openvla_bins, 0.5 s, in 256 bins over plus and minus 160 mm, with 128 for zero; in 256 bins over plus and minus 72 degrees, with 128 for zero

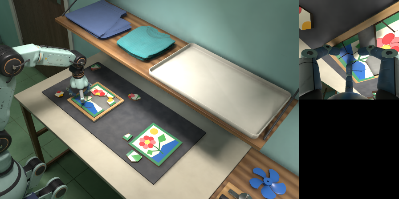R -374 -14 1624, -7 73 68, 98 18 -8, 49, tips 0 -33 133, 28 16 133, -28 17 133. Base. Camera 1178, 7 -72 -69

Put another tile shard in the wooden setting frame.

65 94 157 130 119 120 88 128 128 128 128 128 128 128 128 128 128 128 128
